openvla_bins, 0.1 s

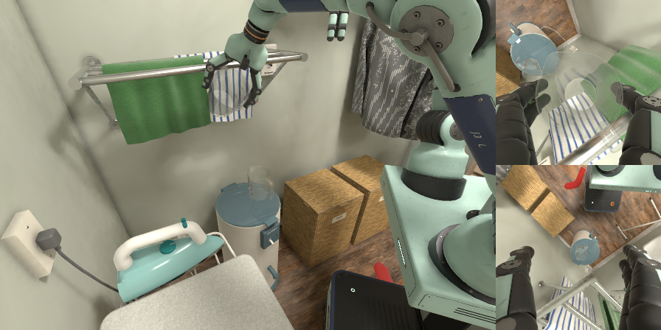R 299 -446 753, 4 85 53, -33 51 -79, 152, tips 0 -92 177, 15 90 178, -15 90 178. L -58 -226 688, -41 53 74, -91 -28 -30, 112, tips 0 70 177, 15 -64 178, -15 -65 178. Camera 1425, -4 -85 -53

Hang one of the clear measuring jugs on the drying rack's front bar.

128 128 128 128 128 128 255 128 128 128 128 128 128 128 128 128 131 129 121 128 128 128 209 128 132 128 128 124 128 128 124 128
